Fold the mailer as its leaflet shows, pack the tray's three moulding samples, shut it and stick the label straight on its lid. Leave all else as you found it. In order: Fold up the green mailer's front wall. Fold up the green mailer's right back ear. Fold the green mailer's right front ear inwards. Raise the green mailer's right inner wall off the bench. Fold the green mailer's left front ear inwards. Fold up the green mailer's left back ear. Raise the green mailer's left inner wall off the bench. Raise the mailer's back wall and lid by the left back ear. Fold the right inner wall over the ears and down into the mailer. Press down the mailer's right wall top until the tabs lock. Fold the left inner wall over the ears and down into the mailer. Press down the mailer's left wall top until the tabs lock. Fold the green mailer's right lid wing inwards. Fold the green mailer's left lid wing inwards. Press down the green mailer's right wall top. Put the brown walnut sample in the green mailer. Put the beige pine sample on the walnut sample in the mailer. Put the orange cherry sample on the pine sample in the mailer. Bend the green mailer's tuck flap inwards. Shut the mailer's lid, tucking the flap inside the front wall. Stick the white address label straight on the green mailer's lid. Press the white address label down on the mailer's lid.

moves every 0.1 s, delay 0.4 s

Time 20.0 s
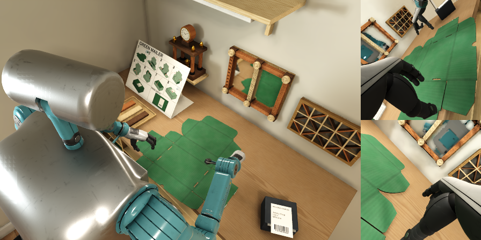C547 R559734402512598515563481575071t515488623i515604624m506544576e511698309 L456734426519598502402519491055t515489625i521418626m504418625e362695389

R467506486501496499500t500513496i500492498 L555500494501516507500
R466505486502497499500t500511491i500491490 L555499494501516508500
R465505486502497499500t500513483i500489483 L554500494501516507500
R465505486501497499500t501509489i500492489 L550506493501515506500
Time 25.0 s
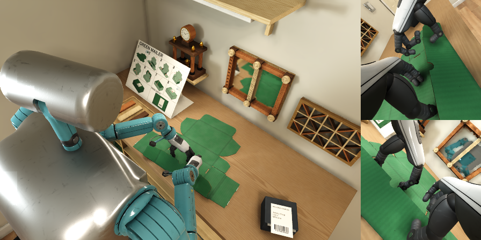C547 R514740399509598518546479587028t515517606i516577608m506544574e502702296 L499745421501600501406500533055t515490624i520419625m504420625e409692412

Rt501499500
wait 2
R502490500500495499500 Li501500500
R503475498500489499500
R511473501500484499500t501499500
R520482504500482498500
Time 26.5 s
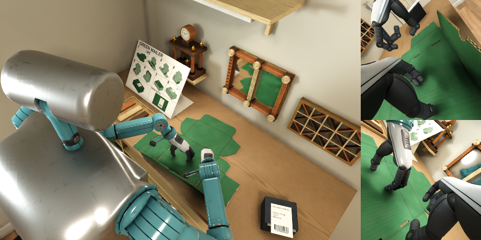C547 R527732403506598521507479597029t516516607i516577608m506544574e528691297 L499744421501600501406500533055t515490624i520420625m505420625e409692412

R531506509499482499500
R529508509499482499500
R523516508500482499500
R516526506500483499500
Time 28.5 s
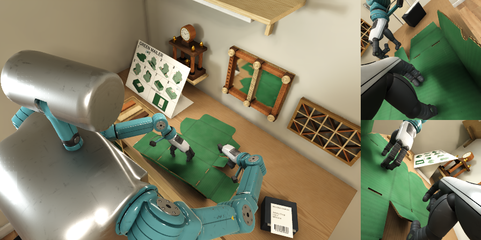C547 R548736415490594533450467580030t515515607i516577608m506544574e537678322 L499744421501600501406500533056t515491624i521419625m504421625e409692412

R479520516497500499500t500495502
R482521515497501498500t499495501
R485520512496501497500
R487520511495501497500t499498500
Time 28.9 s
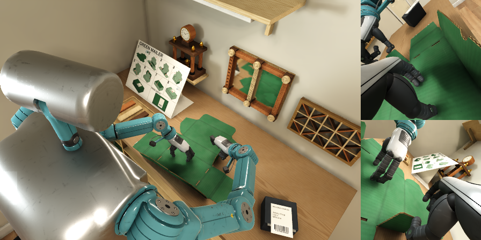C547 R539731422490594533450467580024t517521605i516577608m506544574e537677324 L499744421501600501406500533056t515490624i521419625m504420625e409692412

R490520509495500497500
R493517507496500497500
R497511504
hold
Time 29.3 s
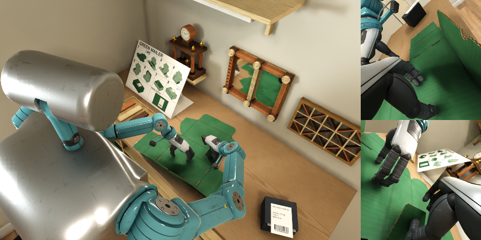C547 R531739428493596528449472582029t517516607i516577608m506544574e531678332 L499744421501600501406500533056t515491624i521419625m504420625e409692412

hold
hold
hold
Rt499500500
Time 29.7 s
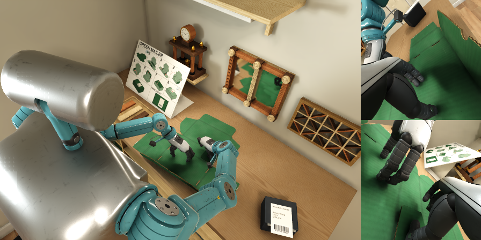C547 R527746430496597522448479583030t516515607i516577608m506544574e526677338 L499744421501600501406500533056t515491624i521419625m504421625e409692412

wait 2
Rt500501500
R502498501499501500500
R510480499500503501500
R518462496500506502500
R519457485500508502500e536490464
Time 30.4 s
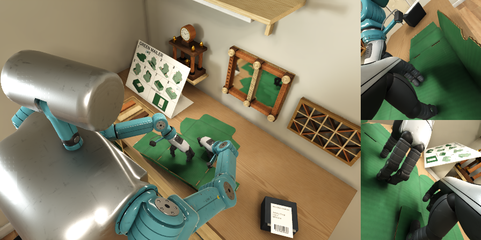C547 R527746430496597522448479583030t515515607i516577608m506544574e526677338 L499744421501600501406500533056t515491624i521419625m504421625e409692412

R514463473501508502500
R508479459501507502500
R502492450500507503500
R495499447500508503500
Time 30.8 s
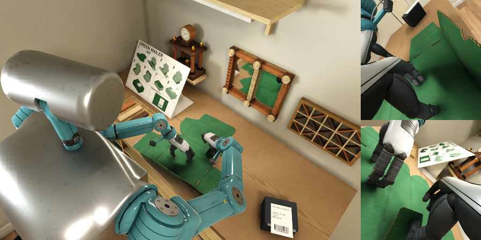C547 R532735429496597522454479586029t516516607i516577608m506544574e532676333 L499744421500600501406500533056t515491624i521419625m504421625e409692412

R489500449501508503500
R485501450501507503500
R482501451500507503500
R479501452500507503500
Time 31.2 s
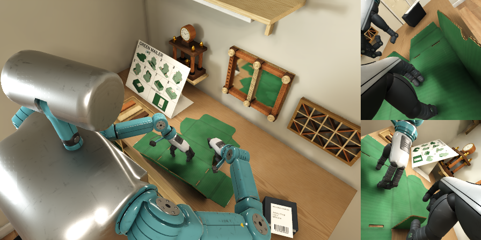C547 R535727411497597523465477591029t516516607i516577608m506544574e544674312 L499744421500600501406500533056t515491624i521419625m504421625e409692412

R476501454500508502500
R471504458500507502500
R469510465500506502500
R480526481
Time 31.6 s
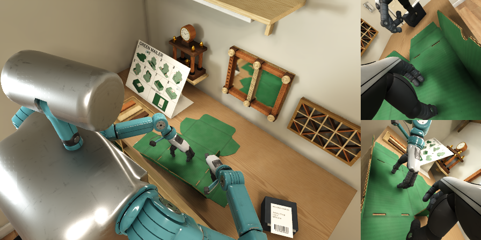C547 R528727389496597525476475594029t516516607i516577608m506544574e546674288 L499744421500600501406500533056t515491624i521419625m504421625e409692412

R494540499500500501500
R507530515500493500500
R515509524500487500500
R516497528499484500500
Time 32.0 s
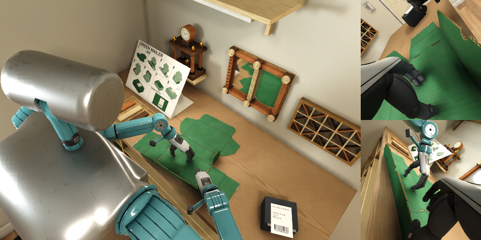C547 R516730373496597526486474595029t516516607i516577608m506544574e539675270 L499744421501600501406500533056t515491624i521419625m504421625e409692412

R512495529499484500500
R504496530500483500500
R495497530500483500500
R485498528500483500500
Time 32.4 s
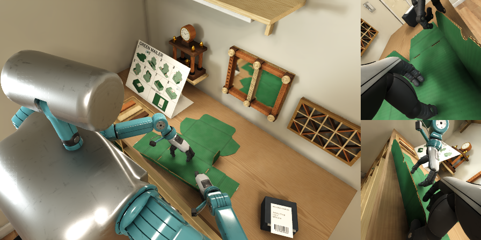C547 R519739379493596525474474593029t516516607i516577608m506544574e541676277 L499744421501600501406500533056t515491624i521419625m504421625e409692412

R477499523500483501500
R473500515500483501500
R471502509500483500500t500500499
R472505503500484500500
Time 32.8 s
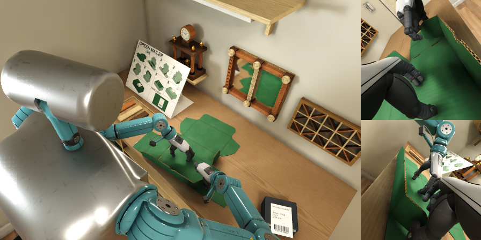C547 R519738391488597523452474584029t516516607i516577608m506544574e550668295 L499744421501600501406500533056t515491624i521419625m504421625e409692412

R473508499500484500500
R477510496500487500500
R482510495500491500500
R490507496t501499500
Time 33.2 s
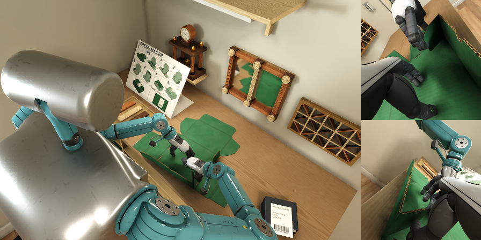C547 R507738396482597519433474570029t516516607i516577608m506544574e547672306 L499744421501600501406500533056t515491624i521419625m504421625e409692412

hold
hold
hold
hold
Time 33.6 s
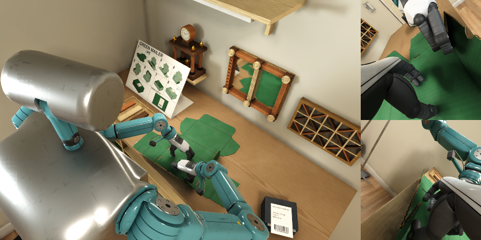C547 R498741394480597516422474558029t516517607i516577608m506544574e543676310 L499744421501600501406500533056t515491624i521419625m504421625e409692412

R510484508499501500500
R519468513499502499500
R528462508499503499500
R533469497498503499500e518477489
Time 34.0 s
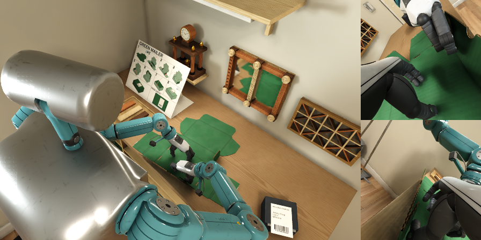C547 R498742394480597516423474558029t516516607i516577608m506544574e543676310 L499744421501600501406500533056t515491624i521419625m504421625e409692412

R540482487498504499500
R544494482498504499500
R547502479498504499500
R548505479498503498500
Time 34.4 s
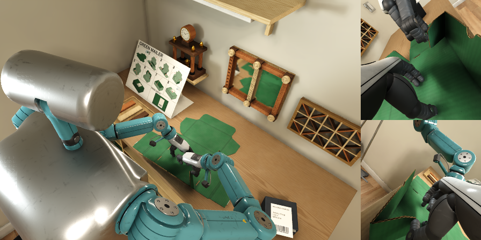C547 R506730396481597515424476560029t516516607i516577608m506544574e547671310 L499744421501600501406500533056t515491624i521419625m504421625e409692412

R547509480499503498500
R546512481499504498500e502496487
R546515481498504498500e502496492
R545517483498504498500
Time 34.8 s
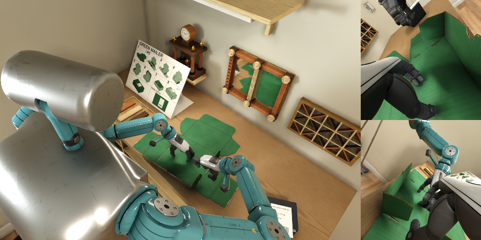C547 R525727388484598514427479565029t516516607i516577608m506544574e552665302 L499744421501600501406500533056t515491624i521419625m504421625e409692412

R535527488498503499500
R523538492498503499500
R510540497
R501533501
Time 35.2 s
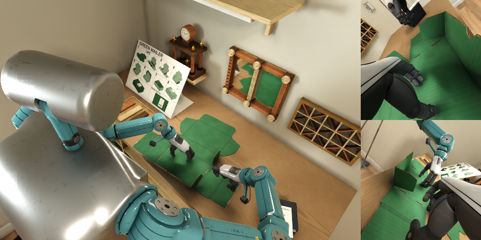C547 R544732380487598513430482569029t516516607i516577608m506544574e553663296 L499744421501600501406500533056t515491624i521419625m504421625e409692412

R492520507500500499500
R488507511501500500500
R489497507505500505500t499500500
R495490503510500509500
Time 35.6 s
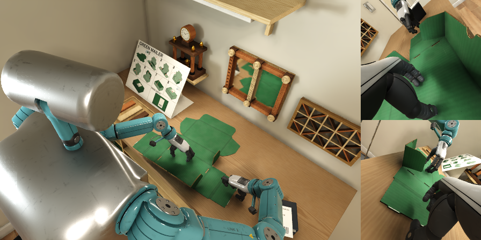C547 R552746377488599511432484572029t516516607i516577608m506544574e550669300 L499744421501600501406500533056t515491624i521419625m504421625e409692412

R496485504508500508500
R494483505504500504500t501503499e504494494
R491482508
R488482510
